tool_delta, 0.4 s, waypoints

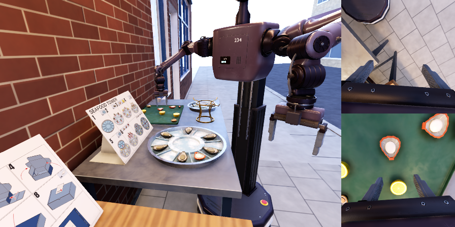R -94 404 1413, 1 100 0, 100 -1 9, 69. L 367 286 489, 0 100 0, 63 0 -77, 110. Base. Camera 482, -2 33 95, 100 5 0

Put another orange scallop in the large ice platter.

R576486500500501503500 L500500500500500500500 B500500500
